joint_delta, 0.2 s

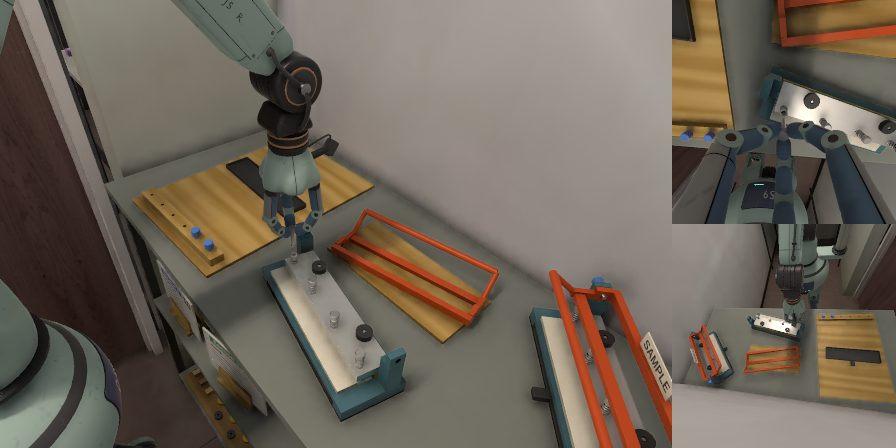R joints 2 19 117 0 39 111, 417 -15 137, -1 0 -100, -38 -92 1, 9, tips 0 -14 146, 10 6 146, -11 6 146. Torso joints 304. Base. Camera 97 -504 614, 50 59 -63, 77 -63 3

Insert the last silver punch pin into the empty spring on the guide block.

R503510504507483487491t500508496i490494494m510494494 B500500500
